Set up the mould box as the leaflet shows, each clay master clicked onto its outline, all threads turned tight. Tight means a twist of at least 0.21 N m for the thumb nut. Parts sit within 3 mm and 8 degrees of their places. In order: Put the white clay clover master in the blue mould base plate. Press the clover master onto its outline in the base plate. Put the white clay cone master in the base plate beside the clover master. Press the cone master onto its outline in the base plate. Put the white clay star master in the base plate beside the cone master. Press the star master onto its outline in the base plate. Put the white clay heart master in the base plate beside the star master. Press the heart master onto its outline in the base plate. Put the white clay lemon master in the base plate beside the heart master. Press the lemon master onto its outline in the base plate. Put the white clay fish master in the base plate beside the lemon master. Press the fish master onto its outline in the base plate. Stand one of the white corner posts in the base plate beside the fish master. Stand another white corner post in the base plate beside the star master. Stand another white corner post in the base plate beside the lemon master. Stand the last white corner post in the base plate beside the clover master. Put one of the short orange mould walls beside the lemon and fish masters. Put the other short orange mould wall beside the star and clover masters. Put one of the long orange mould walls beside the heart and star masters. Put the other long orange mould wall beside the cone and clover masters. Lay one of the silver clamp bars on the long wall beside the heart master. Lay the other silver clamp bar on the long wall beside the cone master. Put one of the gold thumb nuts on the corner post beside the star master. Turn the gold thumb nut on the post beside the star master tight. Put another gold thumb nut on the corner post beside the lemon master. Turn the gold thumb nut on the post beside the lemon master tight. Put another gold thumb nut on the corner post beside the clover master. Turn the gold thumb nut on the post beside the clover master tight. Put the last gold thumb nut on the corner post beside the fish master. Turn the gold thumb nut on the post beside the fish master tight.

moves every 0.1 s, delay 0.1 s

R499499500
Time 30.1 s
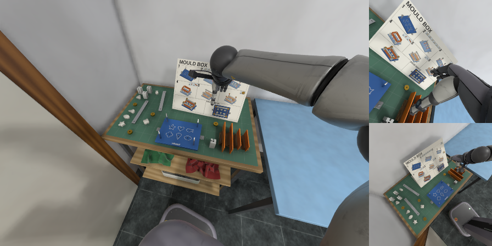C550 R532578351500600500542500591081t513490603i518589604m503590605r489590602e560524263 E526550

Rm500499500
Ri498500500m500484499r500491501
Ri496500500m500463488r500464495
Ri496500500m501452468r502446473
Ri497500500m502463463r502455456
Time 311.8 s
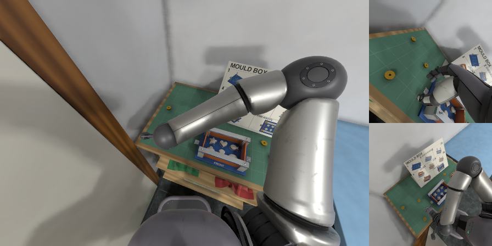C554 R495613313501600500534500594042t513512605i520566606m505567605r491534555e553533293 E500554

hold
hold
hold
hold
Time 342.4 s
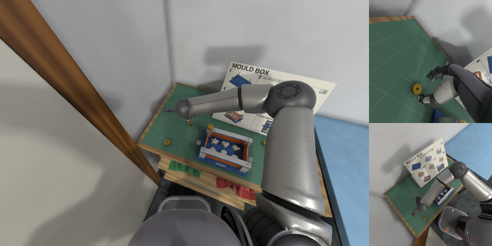C554 R509630350500600500546500589042t512512604i520566605m506567605r491534555e558550300 E500554

R499504499
R500502499
hold
R500501499
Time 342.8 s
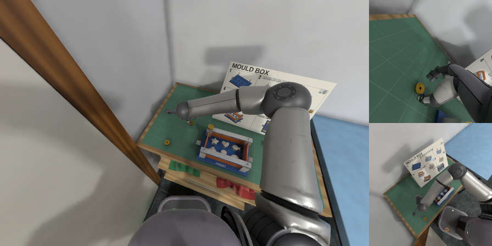C554 R509632350500600500546500589042t512512604i520566605m506567605r491534555e558550301 E500554

hold
hold
hold
R499507499
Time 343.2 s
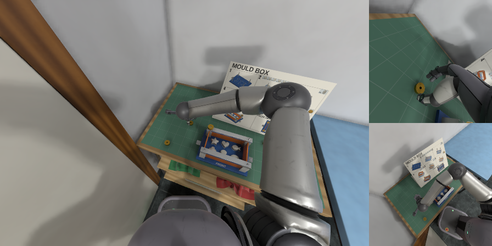C554 R509632350500600500546500589042t512512604i520566605m506567605r491534555e558550301 E500554

R499513499t500504500i500496500m500496500
R499517499t500505500i500495500m500495500
R499516499i500494500
R500511499501500500500t500504500i500494500m500495500
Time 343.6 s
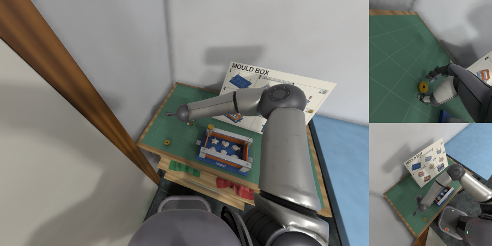C554 R509636349500600500546500589033t512516604i520562606m506563605r491534555e557553302 E500554

Rt500504500i500494500m500495500
Ri500494500
Rt500503500i500494500m500495500
Rt500503500i500494500m500495500
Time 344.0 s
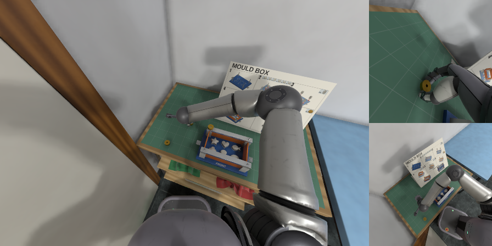C554 R509638349500600500546500589025t512519604i520556606m506558605r491534555e557553302 E500554

Rt500499500i500499499
Ri499500499m500495500
Rt501504499i499496499m500499499
R499498500t501510498i499494499m500498499r500500499
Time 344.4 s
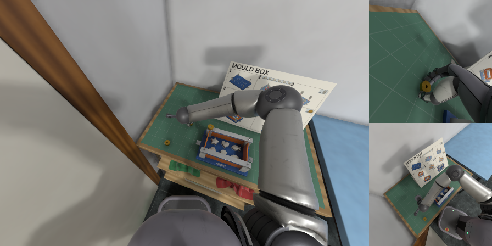C554 R509638349500600500546500589023t512518604i520554605m506554605r491534555e557553302 E500554

R499487500t501509498m500500499r500500498e504496498
R499473499500499500500t501509498m499498499e508488494
R501454498500497500500t501509499i499494499r500500498e515477488
R504441497500494500500m500497499r500500498e521470482
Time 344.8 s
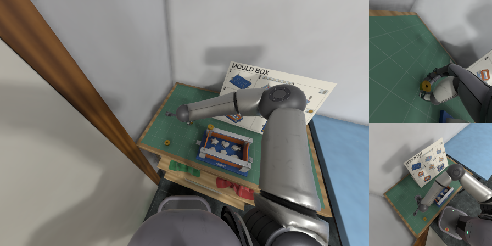C554 R509632349500600500545500589022t512520604i520554606m505555605r491534553e559550300 E500554

R509441495500487500500m500497499r500500498
R514450493500481500500t501510498i499493498m500496499r500500498
R517465491500476500500t501511498r500500498
R519478490500474500500t501512497i499492497r500500498
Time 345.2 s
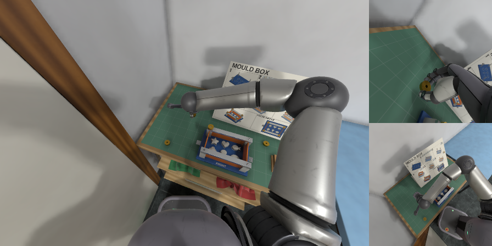C554 R513615348500600500529500596021t512520605i520553606m505554605r491534551e569542293 E500554

R519489490500473500500r500501498
R519495491500473500500r500501498
R519498491500473500500t502510498i499494499r500501498e537510477
R519499491500474500500t502508499i499495499m500497499
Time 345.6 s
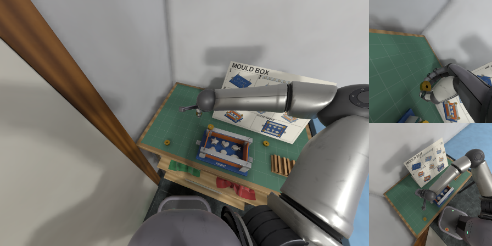C554 R518613346500600500504500600020t512520604i521553605m505554605r491535549e578542288 E500554

R520499491500474500500t502508498r500501499
R520499491500474500500
R519499491500473500500m500498499
R519499491501473500500
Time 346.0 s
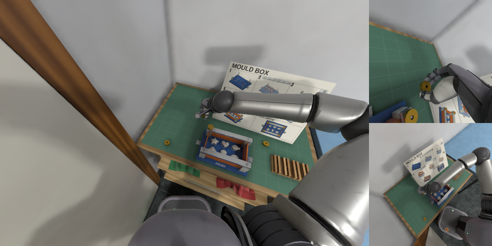C554 R526613343500600500472500596021t512520604i521553606m505554605r491536547e591546278 E500554

R519499491501473500500
R519499491501473500500
R519499491500473500500
R519499491500473500500
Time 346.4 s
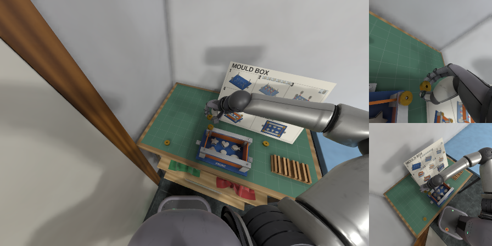C554 R532613340499600500446500584021t512520604i521553606m505555605r491536547e598550271 E500554

R519499491500473500500
R519499491501473500500
R519499491501472500500i498494498
R519499491501472500500
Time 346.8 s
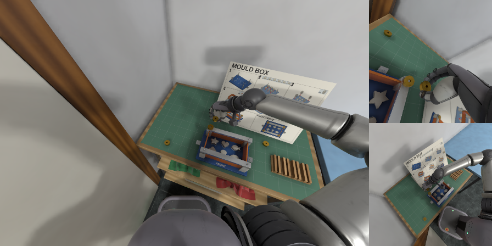C554 R538613337499600500424500565021t512520604i520553606m505555605r491536547e602556266 E500554

R519499492500472500500
R519499492500473500500
R517499492500475500500
R515499493501478500500
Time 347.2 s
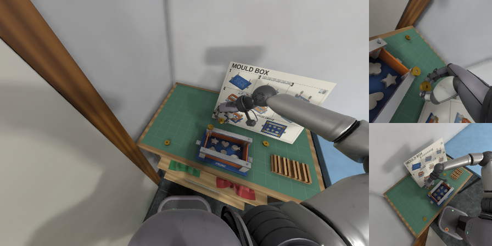C554 R544613335499600499410500543021t512520604i520553606m505555605r491536547e603558265 E500554

R511499494500483500500
R508499496500488500500
R505499497500493499500
R502499498500496499500
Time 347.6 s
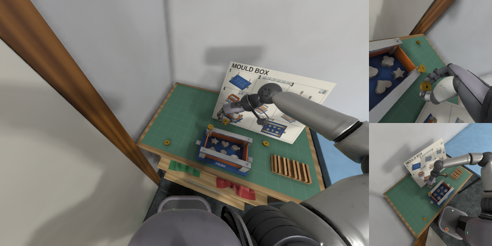C554 R548613333499600500403499526021t512520604i520553606m505555605r491536547e604560265 E500554

hold
hold
hold
B499500499
B495503491
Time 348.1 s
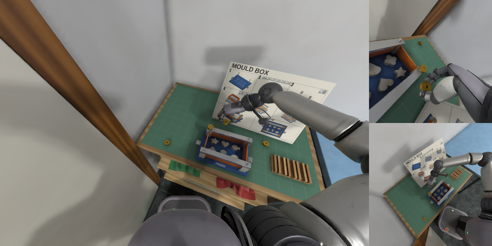C554 R548613333500600500403500524021t512520604i520553606m505555605r491536547e604560265 E500554

B488508476
B480515458
R498498496501500500500 B474520444
R498498497 B470524436
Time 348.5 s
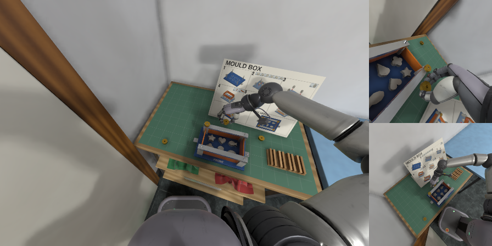C554 R548613333500600499403500524021t512520604i520553606m505555605r491536547e603560264 E500554

B468525433
B469524435
B473520442
B479516454
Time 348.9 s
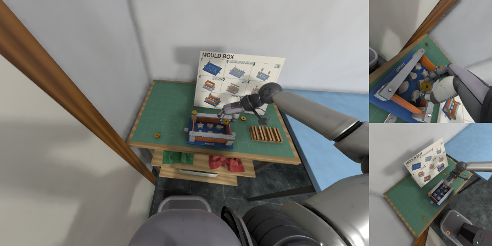C554 R548613333500600500403500524021t512520604i520553606m505555605r491536547e604560265 E500554

B486510470
B494504487
Rt500508499
hold
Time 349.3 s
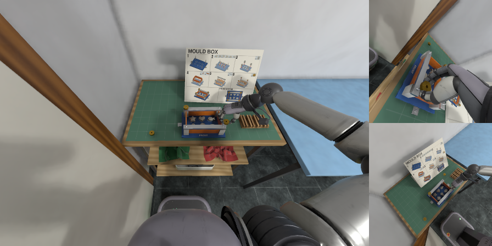C554 R548613334500600500403500524021t512520604i520553606m505555605r491536547e604560266 E500554

hold
hold
hold
hold
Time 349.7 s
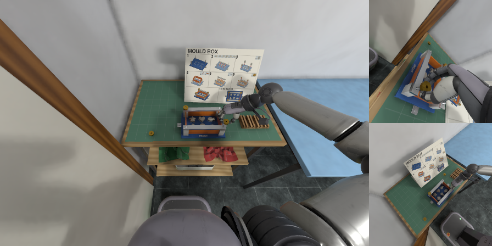C554 R548613333500600500403500524021t511520605i520553606m505555605r491536547e604560265 E500554

hold
R497501500499505500500
R495502501499509499500t502508498m500498500
R495505501499509499500
R496507500
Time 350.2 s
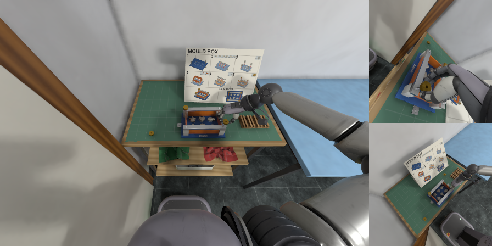C554 R547614333500600499404500529021t511520605i520553606m505555605r491536547e604560265 E500554

R498507500
R498506499
hold
R499502499
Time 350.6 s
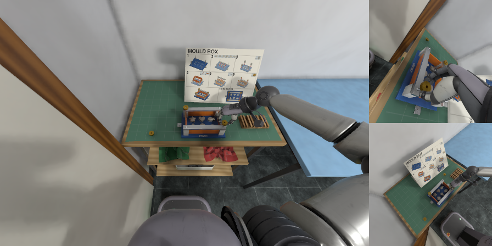C554 R547616334500600499405501532021t512520604i520553606m505555606r491536547e604560265 E500554

hold
hold
hold
R499502499500500501500
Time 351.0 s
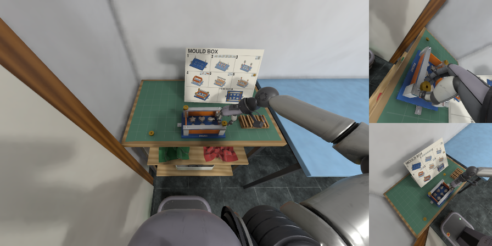C554 R547616333500600499405501532021t512520604i520553606m505555606r491536547e604560265 E500554

R500504499501500502500
R500506499
R500507499501500502500
R499507499
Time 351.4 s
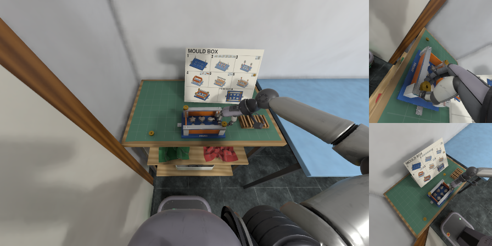C554 R547618333498600500405499532021t512520604i520553606m505555606r491536547e604561264 E500554

R499506499
R499504499
hold
R499500500
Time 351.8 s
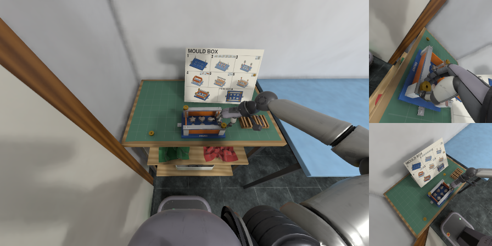C554 R547620333498600500405498532021t512520604i520553606m505555606r491536547e604562264 E500554

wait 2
R499500500500508500500
R499500500500517500500
R499500500500531499500
R499500501500542499500
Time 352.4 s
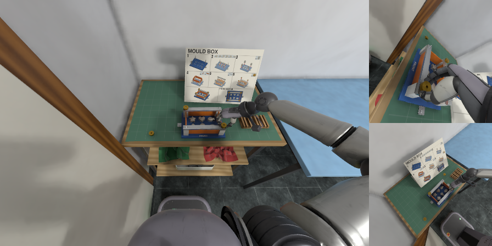C554 R547620333498600500409498542021t512520604i520553606m505555606r491536547e605562262 E500554

R499500501500549500500t503507499e506501483
R499500501500550501500t503508499i499493498m500497499
R499499501501545501500t503509498m500496498
R499499501501537501500t501507499i499494498m500497499
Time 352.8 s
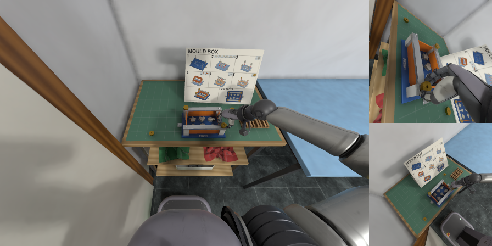C554 R547620333499600500440499580020t513521604i520552606m505555606r491536547e607561258 E500554

R499499501501524501500t500502500i500498500m500499500
Rt499499500i500501500m500501500
Rt500498500i500503500m500502500
R500500500500502500500t500497500i500504500m500504500
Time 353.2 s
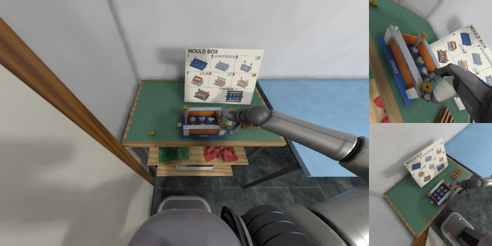C554 R547620334498600501463498593022t512519605i520553606m505556606r491536547e607561258 E500554

Rt500496500i500505500m500505500
Rt500494500i500509500m500507500r500499504
Rt501497500r500498505
Rt501499500r500498506
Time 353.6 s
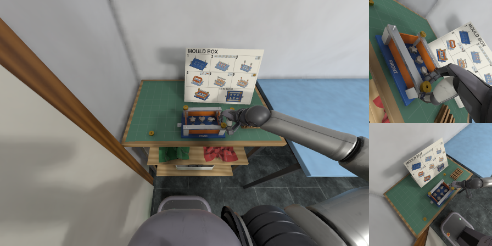C554 R547620334498600501464498593034t512515605i520560606m506562606r491535549e607561258 E500554

R499499500r500499504
R499499500500499500500r500500503
R499499500500492500500r500500502
R499499500500483500500
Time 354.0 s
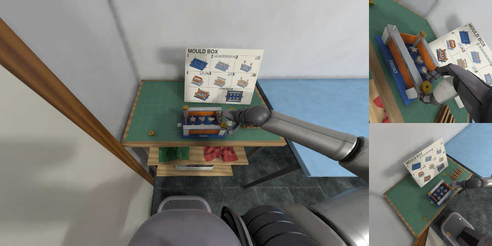C554 R547620334498600501464498593037t513515605i520564606m506564606r491534554e607561258 E500554

R499500499500470500500
R499499499500460500500
R499499500501460500500
R500499500501465500500
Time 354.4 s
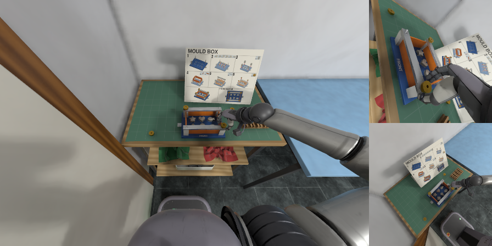C554 R547620333499600500436499577036t513515605i520564606m506564606r491534555e606561258 E500554

R503500498501477500500
R507501496500487499500
R512501501
R516501508
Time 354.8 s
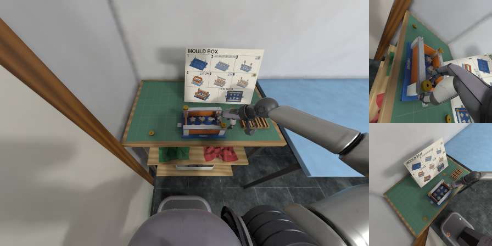C554 R548620333499600500419499559036t513515605i520564606m506564606r491534555e606561259 E500554

R520500508
R523500504500500499500
R522500493i499495499
R517500483i499493499
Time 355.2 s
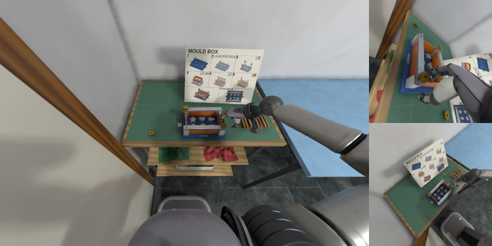C554 R555620335499600500419500558039t513515605i520569606m506564606r491534555e607563257 E500554

R506500477
R495499474i500493500
R486499474i501496500
R481500477i502500500
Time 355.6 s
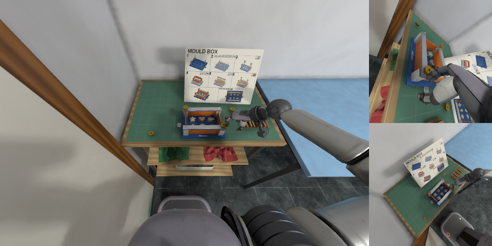C554 R557620329500600500419500559034t513515605i518559605m505564605r491534555e609567251 E500554

R476501483i502502500
R472502491i501503500m501505501
R474503504i500503500m502509502
R480503516m502511503
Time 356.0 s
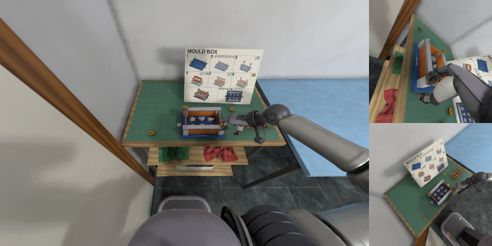C554 R551620325499600501419499559031t513515605i520562605m505556603r491534555e609566252 E500554

R491503523m501513503e492486525
R502502526m500511502e493491521
R511500525m499506501
R515500521m499500500
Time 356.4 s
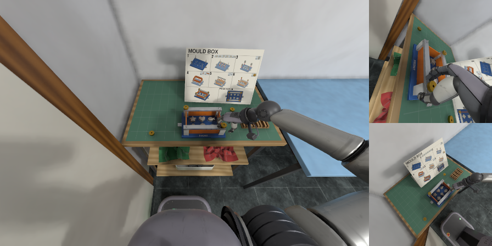C554 R549620331500600500419500558038t513515605i520563605m506569606r491534555e607562258 E500554

R519499514m499496500
R523499506i499497500m499494499
R522499494
R517499484i499493500
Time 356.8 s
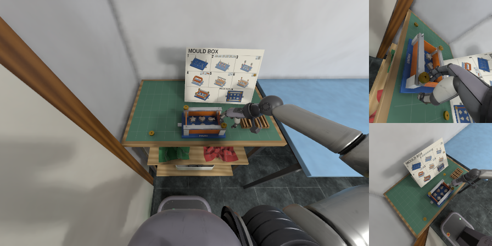C554 R555620335500600500419500558040t513515605i521569605m505565606r491534555e607563257 E500554

R506500477i499492500
R496500474i500492500
R487500473i501495500
R481500476
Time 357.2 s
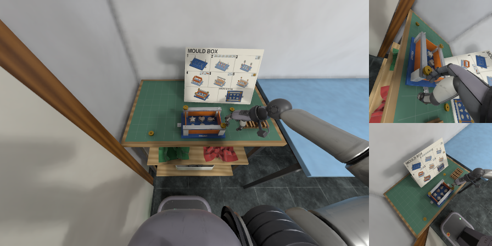C554 R557620329500600500419500559034t513515605i518559605m505564605r491534555e609567251 E500554

R476500483i501502500
R472501491i501504500m501505501
R474502504m502508502
R480502516i500503500m502510503
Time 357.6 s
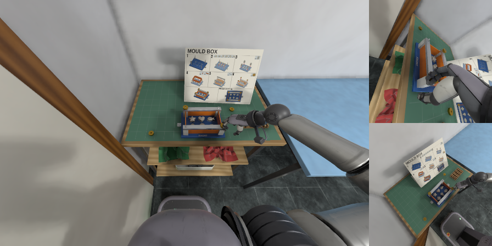C554 R551620325500600500419499559031t513515605i520562605m505556603r491534555e609567252 E500554

R491502523m501512503
R502501526m500512503
R511500526
R516500522
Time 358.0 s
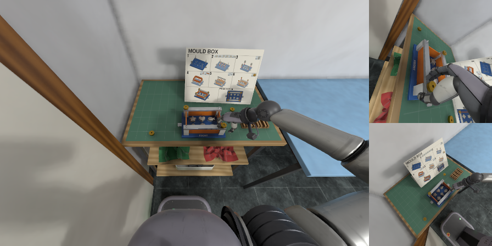C554 R549620331500600500419500558039t513515605i520564605m506569606r491534555e607562258 E500554

R519500513m499496499
R523500505i499497500m499494499
R522500493i499495500
R517500484i499493499
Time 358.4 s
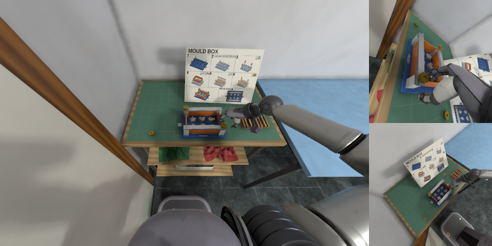C554 R555620335500600500419500558040t513515605i520569606m505565606r491534555e607563257 E500554

R506499477i500492499
R495499474i500492499
R486499474
R481500476i501500500
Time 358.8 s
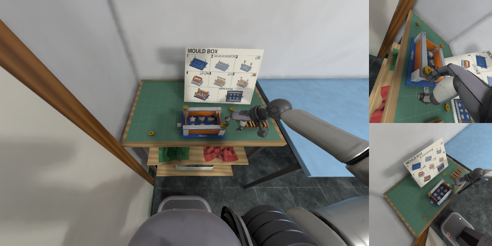C554 R557620329500600500419500559034t513515605i519559604m505564606r491534555e609567251 E500554

R477500484i501502501m501501500
R473501492i501504501m501506501
R474501505m502508502
R480502515m502510502
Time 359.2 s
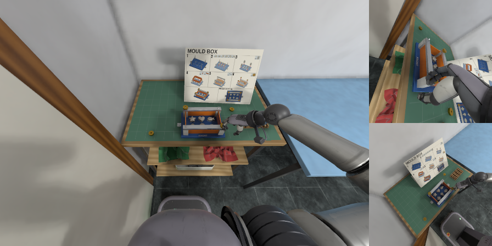C554 R551620325500600500419500559032t513515605i520562605m505557603r491534555e609567252 E500554

R491502522m501512503
R501502525m500512503
R503500522m499508501
R500500514m499502500
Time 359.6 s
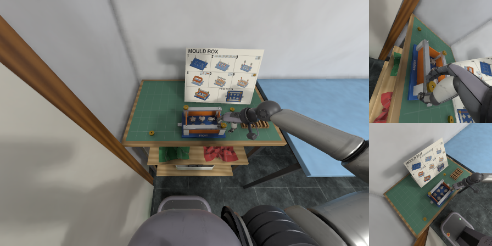C554 R548620330500600500419500558038t513515605i520563606m507568606r491534555e608563257 E500554

R495499507m499496499
R495499504m499494499
R496499502
R497500501
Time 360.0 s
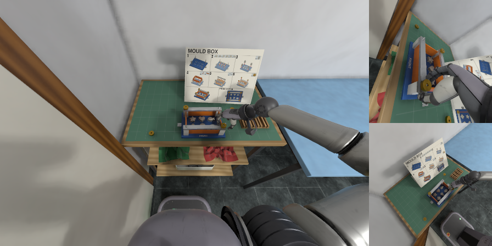C554 R548620333500600500419500558037t513515605i520564606m505565605r491534555e606561260 E500554

hold
hold
R499499500
R499499500
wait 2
R503499497
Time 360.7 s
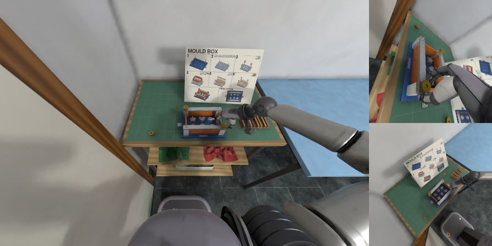C554 R547620333500600500419500558037t513515605i520564606m505564605r491534555e606561261 E500554

R507499495
R512499501
R515499508
R519500509
